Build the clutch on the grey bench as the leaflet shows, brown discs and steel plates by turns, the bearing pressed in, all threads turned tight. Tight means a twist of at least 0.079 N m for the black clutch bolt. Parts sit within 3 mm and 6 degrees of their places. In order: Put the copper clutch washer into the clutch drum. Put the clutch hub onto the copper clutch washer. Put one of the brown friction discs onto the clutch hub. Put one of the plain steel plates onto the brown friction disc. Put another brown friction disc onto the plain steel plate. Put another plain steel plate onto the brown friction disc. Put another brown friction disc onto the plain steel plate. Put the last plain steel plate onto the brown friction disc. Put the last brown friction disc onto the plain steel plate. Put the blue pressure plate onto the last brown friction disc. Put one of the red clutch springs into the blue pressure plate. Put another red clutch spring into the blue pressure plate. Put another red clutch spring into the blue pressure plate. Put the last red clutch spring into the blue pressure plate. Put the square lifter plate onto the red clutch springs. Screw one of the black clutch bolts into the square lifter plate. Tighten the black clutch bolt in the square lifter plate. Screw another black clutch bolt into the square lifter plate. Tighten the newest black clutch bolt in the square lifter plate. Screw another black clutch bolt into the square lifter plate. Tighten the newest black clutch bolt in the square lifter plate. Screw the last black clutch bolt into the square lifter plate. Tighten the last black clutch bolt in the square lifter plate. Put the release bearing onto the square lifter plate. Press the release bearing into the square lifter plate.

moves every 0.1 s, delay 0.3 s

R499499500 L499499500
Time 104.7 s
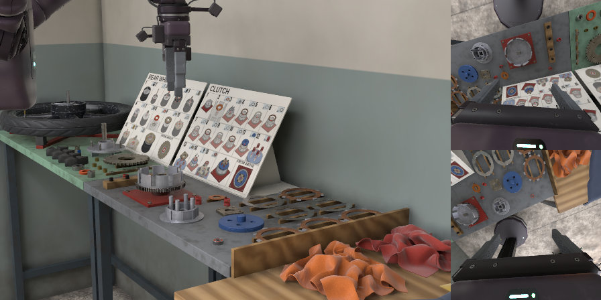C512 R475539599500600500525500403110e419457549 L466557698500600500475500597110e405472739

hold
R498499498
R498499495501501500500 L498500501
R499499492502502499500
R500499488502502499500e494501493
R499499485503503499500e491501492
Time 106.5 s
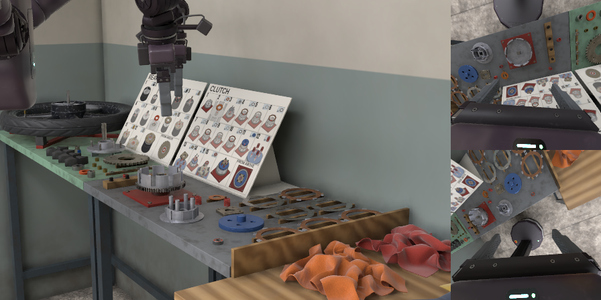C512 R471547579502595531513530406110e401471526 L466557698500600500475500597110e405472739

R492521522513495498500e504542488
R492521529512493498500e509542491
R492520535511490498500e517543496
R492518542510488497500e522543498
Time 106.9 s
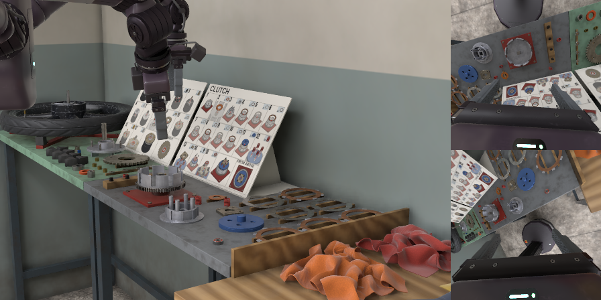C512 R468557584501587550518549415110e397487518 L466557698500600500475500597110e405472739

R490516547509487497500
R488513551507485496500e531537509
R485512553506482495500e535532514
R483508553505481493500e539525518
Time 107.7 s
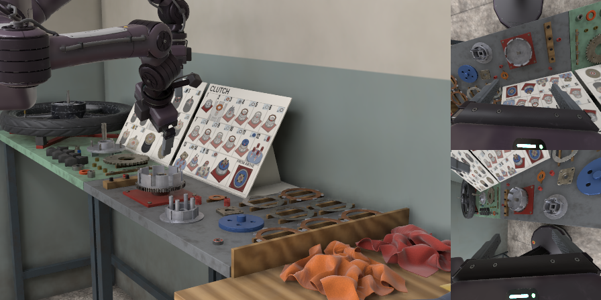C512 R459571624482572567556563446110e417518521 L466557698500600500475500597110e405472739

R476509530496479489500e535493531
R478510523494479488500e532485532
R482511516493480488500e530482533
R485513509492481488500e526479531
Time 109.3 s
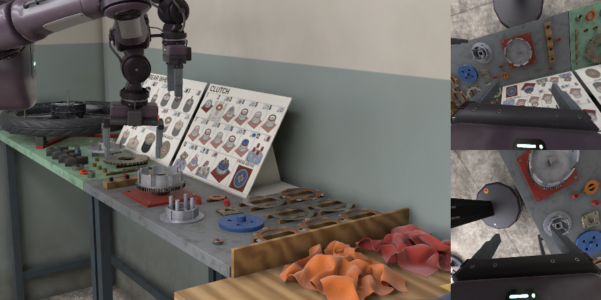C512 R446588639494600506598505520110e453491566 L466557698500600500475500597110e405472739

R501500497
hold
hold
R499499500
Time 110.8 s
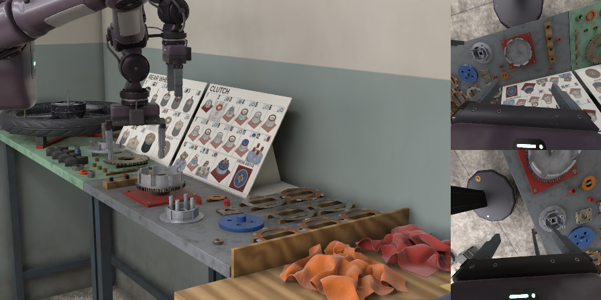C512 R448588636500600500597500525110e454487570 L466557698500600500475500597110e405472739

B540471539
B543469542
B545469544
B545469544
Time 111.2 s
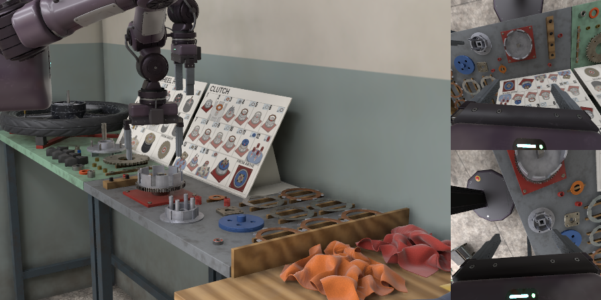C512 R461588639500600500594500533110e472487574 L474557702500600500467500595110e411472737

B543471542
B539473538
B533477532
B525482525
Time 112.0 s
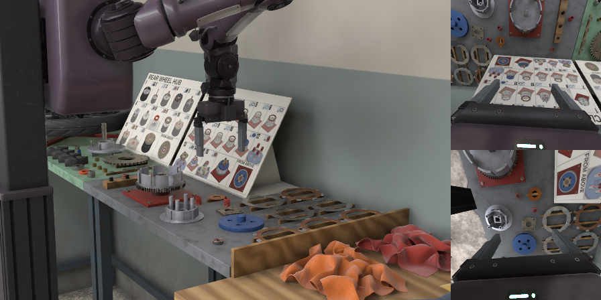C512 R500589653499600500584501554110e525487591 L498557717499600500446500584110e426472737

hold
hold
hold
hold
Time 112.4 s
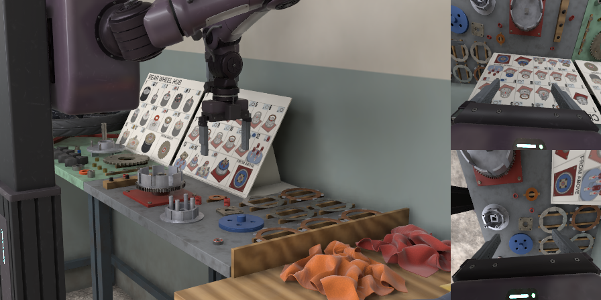C512 R501588653500600500583500555110e528486593 L498556718500600500445500583110e427472737

hold
hold
hold
R499500500500500500460 L497500500
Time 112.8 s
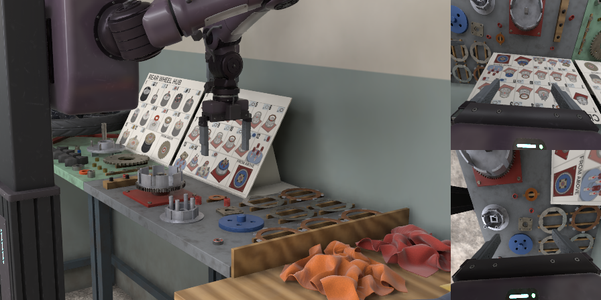C512 R501588654500600500583500555110e528487593 L498557718500600500445500583110e427472737

R498505505500503500460 L491504502500502500500
R496511510500507500460 L483510505500505500500
R493519518500514500500 L471516509500514500500
R491526525500522500460 L461521512500523500500
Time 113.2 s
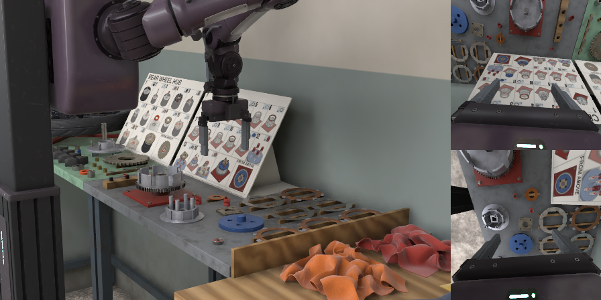C512 R501588654500600500583500555110e528487593 L498557718500600500445500583110e427472737

R490530529500530499500 L456524513500530500500
R490532529500533499500e495528535 L454526513500535500500e465508514
R491532526501529500500e494527531 L454526513500538500500e464509512
R493530520501522500500 L455525512500539500500e463512511
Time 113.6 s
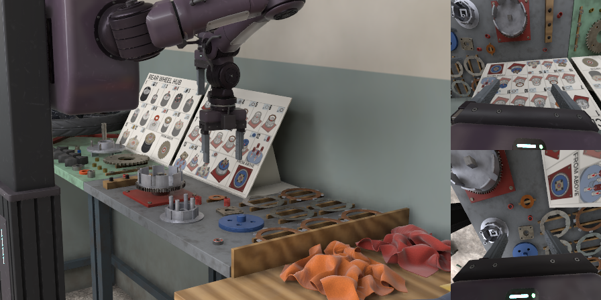C512 R499597661499600500593501536072e528493603 L486564722500600500463500593110e417475743

R496524511500513500500 L455525512500540500500e462519511
R498516505 L455525512500540500500e459528511
R500507501 L455525513501538500500e457535508
R500502499501500500500 L455526513501534501500e456538504
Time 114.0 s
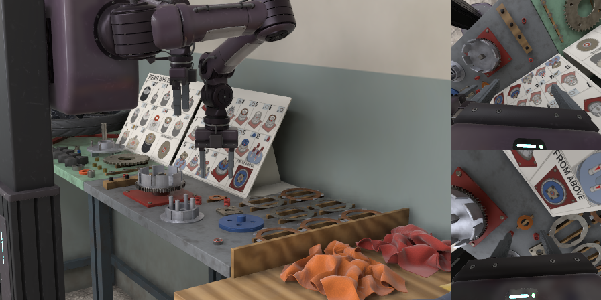C512 R495611673500600500600500493060e526505617 L466576728500600500520500598110e400480749

L457525511500528501500e454541499
L460522510500522500500e457540492
L470516508501512500500e467530492
L480510505501504500500
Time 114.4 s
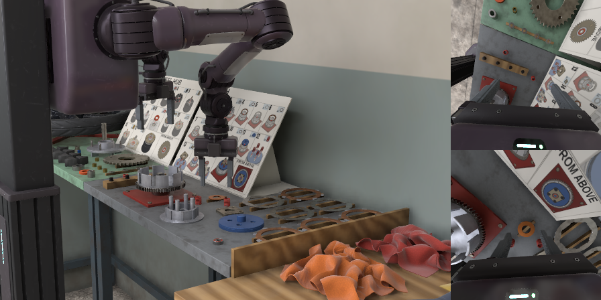C512 R495616675500600500599500489060e525509619 L446587735500600500570500572110e379495752

L490505502
hold
hold
hold
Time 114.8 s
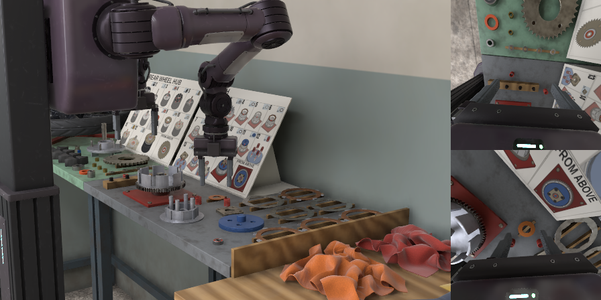C512 R495616675500600500599500489060e525508619 L433595738501600500583500556110e362509749

hold
hold
L499498498
R500499498
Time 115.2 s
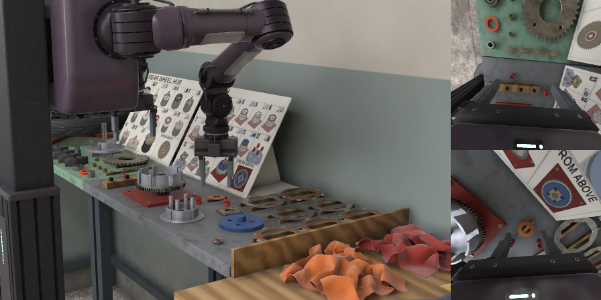C512 R495616675500600500599500489060e525508619 L432596739500600500583500556110e362509748

hold
L500499498
hold
hold
R500505499
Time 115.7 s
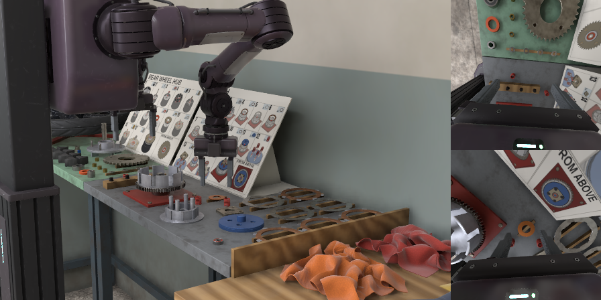C512 R495616675500600500599500489060e525508619 L432596739500600500583500556110e362509748

R500511499500500499500
R500515499
R500516500
R500515499
R500511499
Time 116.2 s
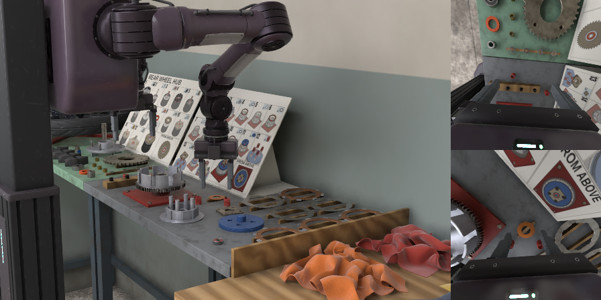C512 R495618675500600500599500489060e525510619 L432596738500600500583500556110e362509748

R500505499
hold
hold
R500500499501500500460
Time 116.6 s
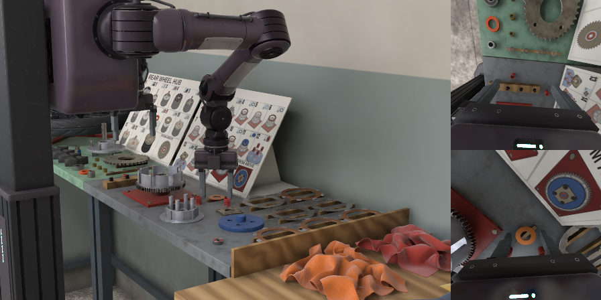C512 R495625675500600500599499489060e524514621 L432596738500600500583500556110e362509748

R500500499501500500460
R499499498500500500460
R499499498
R499499499500500500460
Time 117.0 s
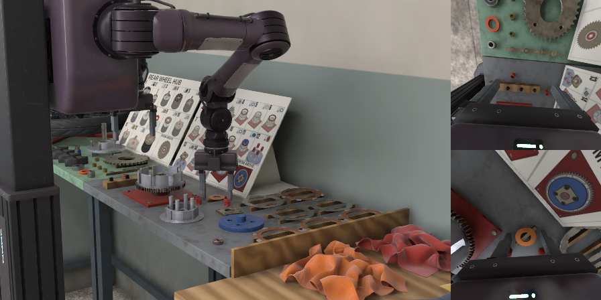C512 R495625675501600500599499489060e524514621 L432596738500600500583500556110e362509748

R500499499500500500490
R500499499500500500490
R500500499500500500490
hold
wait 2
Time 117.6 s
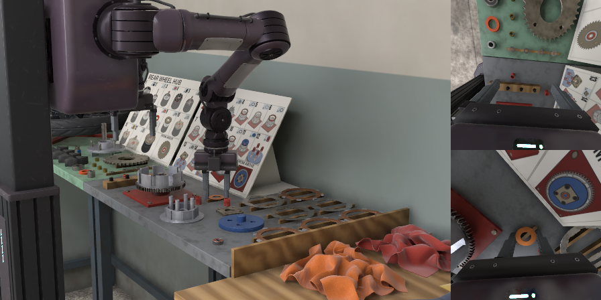C512 R495625675500600500599500489042e524514621 L432596738500600500583500556110e362509748

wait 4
R500500498
hold
hold
R500500499
R500499499
R499493499
R496484500500499500500
R489474502500497500500e499484503
R481467504500495500500e497481506
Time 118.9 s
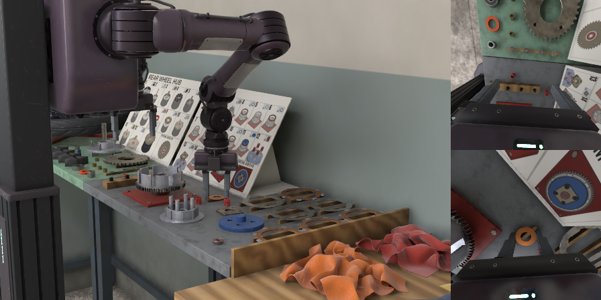C512 R495625675500600500599500489042e524515621 L432596738500600500583500556110e362509748

R475464505500493500500e493481511
R472466506500492500500e492483512
R470474507500492500500e490487516
R468484507500492500500e487494520
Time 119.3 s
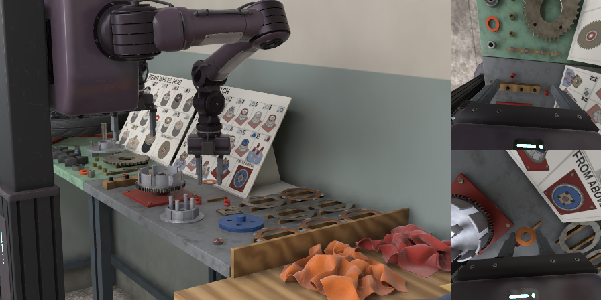C512 R489613677500600500600500495042e524508621 L432596738500600500583500556110e361510748

R462492509500491501500e482497525
R457499510500490501500e478503529
R459503510500492500500
R465508508500494500500
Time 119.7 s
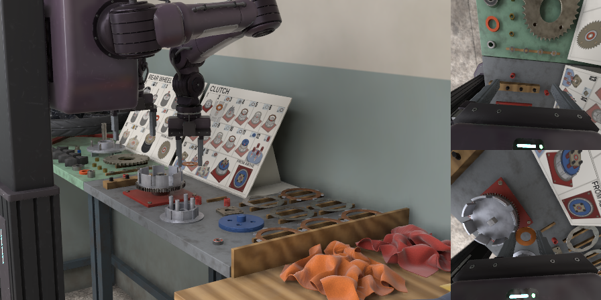C512 R475603680501600500600499508042e519502628 L432596738500600500583500556110e362509748

R477511504
R489510502501499500500
R496506500
hold
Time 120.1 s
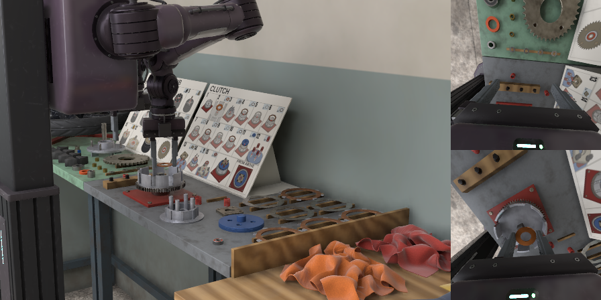C512 R458605685500600499598500519042e510505640 L432596739500600500583500556110e362509748

hold
L499499499
R499500499
R499502499
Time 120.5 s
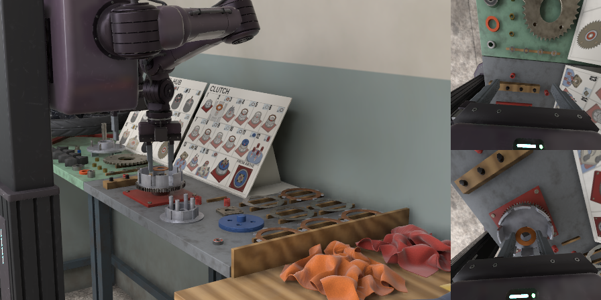C512 R457608685500600500598500519042e508507642 L432596738500600500583500556110e362509748

R499504498
R499505498
R499505499
R499505499
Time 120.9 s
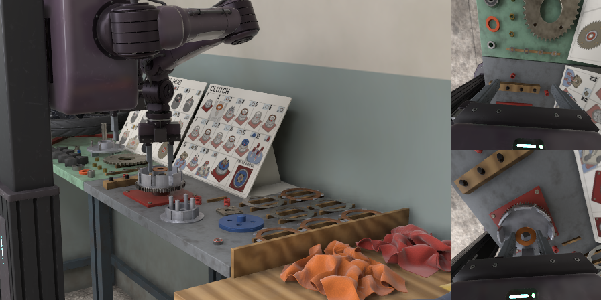C512 R457608686500600500598500519042e507507642 L432596739500600500583500556110e362509748

R500505499
R500505499
R500505498
R500505498
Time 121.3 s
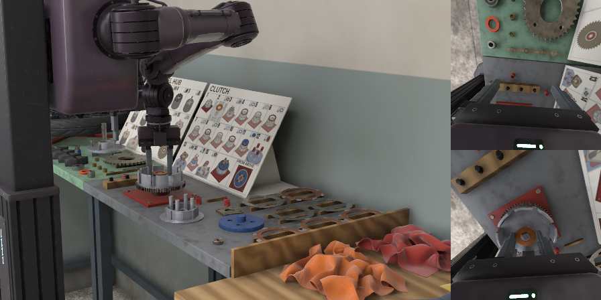C512 R456611685500600500598500519042e507509643 L432596739500600500583500556110e362509748

R500504499
R499504499
R499504499500500500512
hold
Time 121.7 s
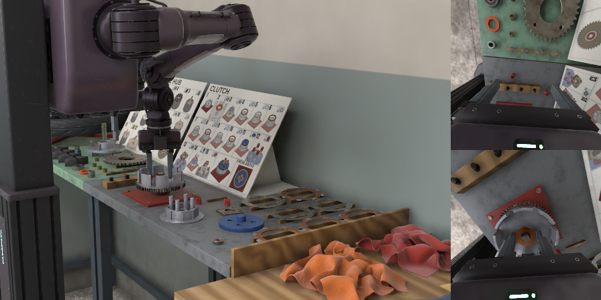C512 R457614685500600500598500519042e507510643 L432596739500600500583500556110e362509748

hold
hold
hold
hold
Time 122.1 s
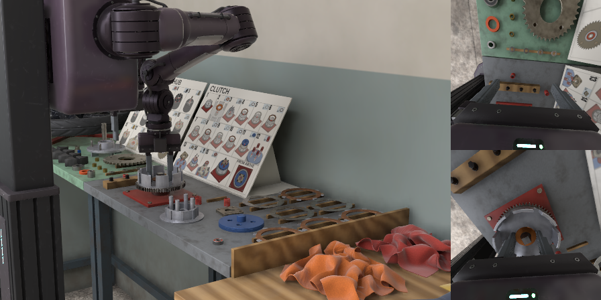C512 R456615685500600500598500519042e506512643 L432596739500600500583500556110e362509748

hold
hold
R501492498
R501484498500500500534
R500479497
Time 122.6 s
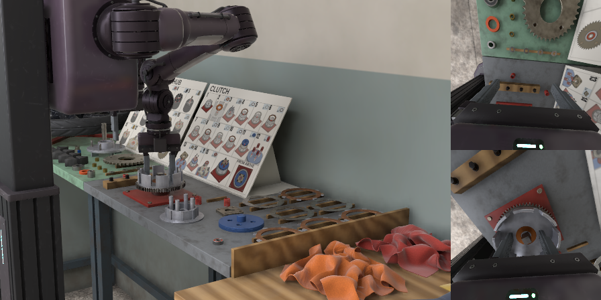C512 R456615686500600500598500519054e506512643 L432596739500600500583500556110e362509748

R501478493500499500500e503485496
R505482484500497500500
R509487474500496501500
R513493464500494501500
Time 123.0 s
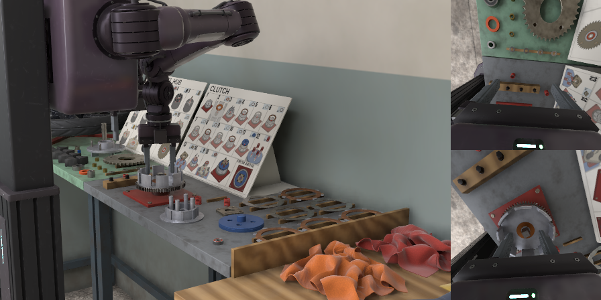C512 R457608685500600500598500519060e508509642 L432596739500600500583500556110e362509748

R517498457500491500500
R518501454500490500500e519492471
R517502454500491500500
R517502454500491500500
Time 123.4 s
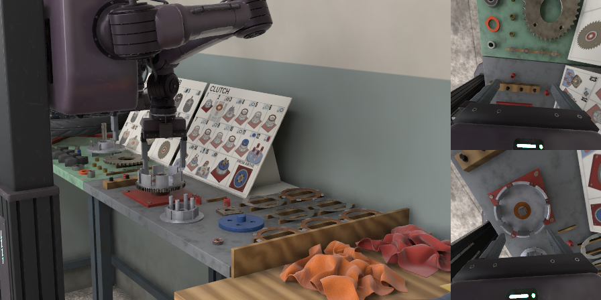C512 R462603672499600500596501527088e515503634 L432596738500600500583500556110e362510748

R516504455500491500500
R515506459500493499500
R513509465499495499500
R508511477499497500500e506502483
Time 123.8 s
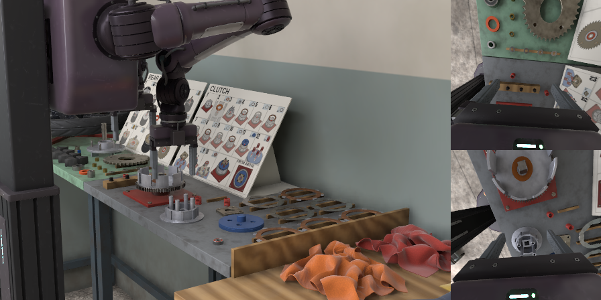C512 R470604652499600500591500541088e524501619 L432596738500600500583500556110e362510748

R504511488
R502506495
hold
hold
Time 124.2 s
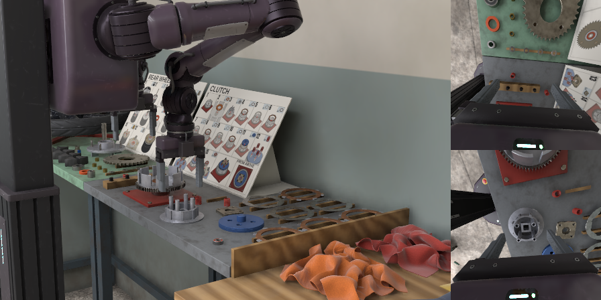C512 R474609639499600500588501547088e529502607 L432595738500600500583500556110e362510748

hold
R499506499
R499512499501500500500
R499516499
R500518499
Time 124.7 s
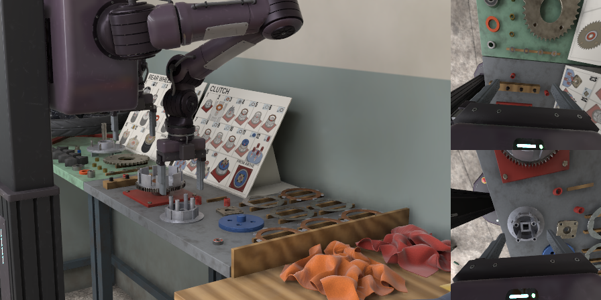C512 R475610639500600500588501547088e529502606 L432596738500600500583500556110e362509748

R500518499
R499518499
R499516498
R500513499
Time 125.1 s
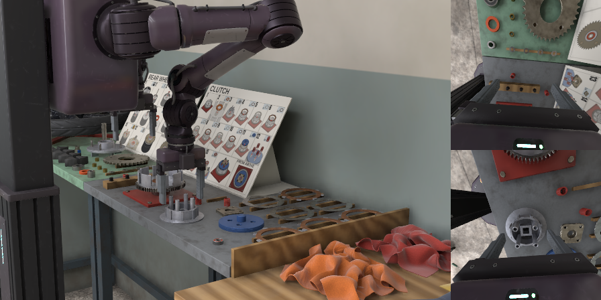C512 R474616639500600500588500547088e529508607 L432596738500600500583500556110e362509748

R500507499
hold
hold
R499499499500500499460
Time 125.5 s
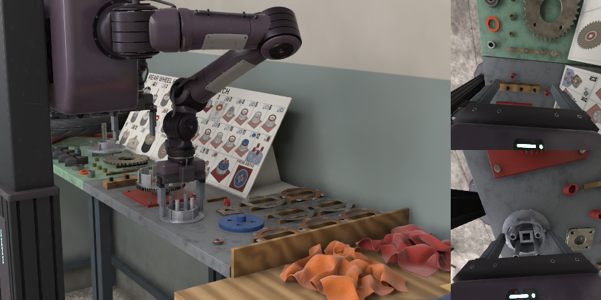C512 R474624639500600500588500547088e529513608 L432596738500600500583500556110e362509748

R500500499500500499460
R500500498500500500460
hold
R499499499500500500460
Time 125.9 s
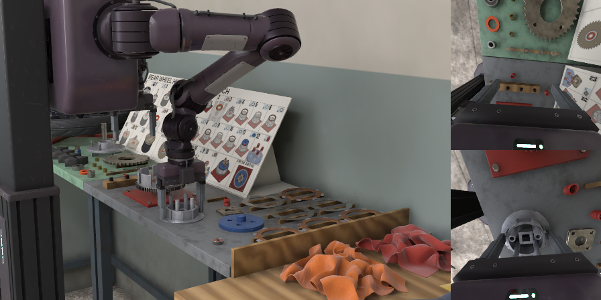C512 R474624639500600500588499547088e529514609 L432596738500600500583500556110e362509748

R499499499500500500490
R500499499500500500490
R500499499500500500490
hold
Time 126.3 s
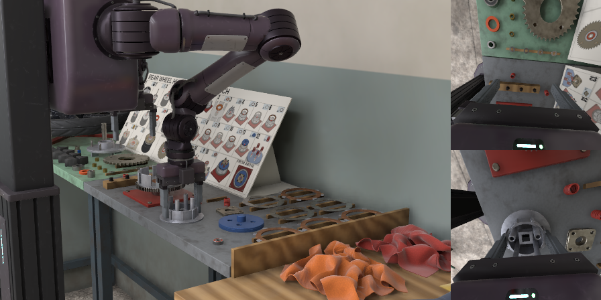C512 R474624639500600500588500547075e529514609 L432596738500600500583500556110e362509748

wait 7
R498490501e501491503
R497480505e498486504
R494471515e496481511
R490465523500499500500e493479517
R487462530500497500500e490478521
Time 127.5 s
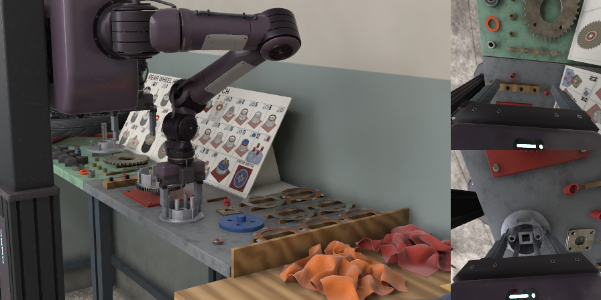C512 R474623639500600500588500547075e529512610 L432595738500600500583500556110e362509748

R485465534500497500500e488479523
R485472537501497500500e486484525
R485481538501497500500e485491526
R484489542500497501500e479496531
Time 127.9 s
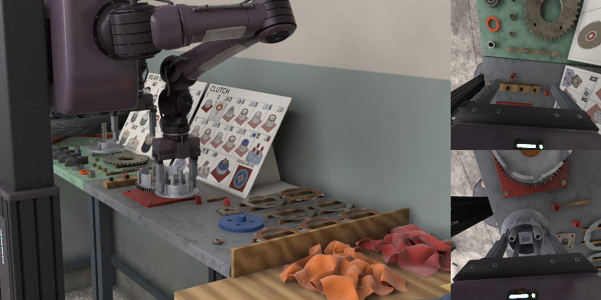C512 R470608649500600500587500549075e526504617 L432596739500600500583500556110e362510748

R483495546500497500500
R483500544501497500500
R484504538
R490508525
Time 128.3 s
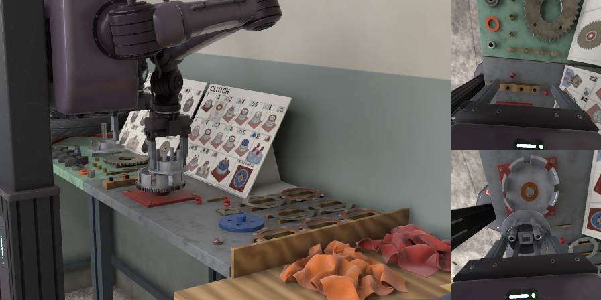C512 R463600667500600500585500553075e518499629 L432596738500600500583500556110e362509748

R495510513
R498506504
hold
hold
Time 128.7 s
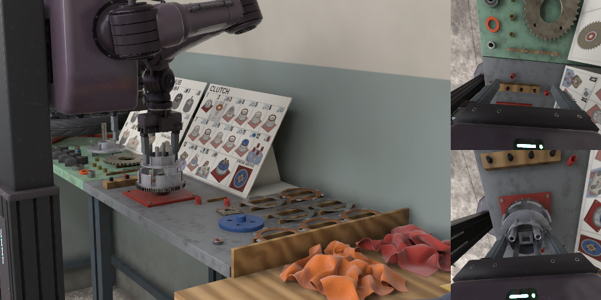C512 R457602684500600500583500555075e509502641 L432596739500600500583500556110e362509748

hold
R500499499
R500501499500499500500
R500503498
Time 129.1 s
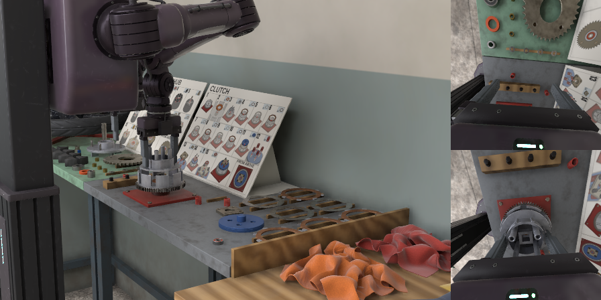C512 R457604686500600500583500555075e508503642 L432596738500600500583500556110e362509748

R500504498500499500500
R500505498
R500505498
R500504499
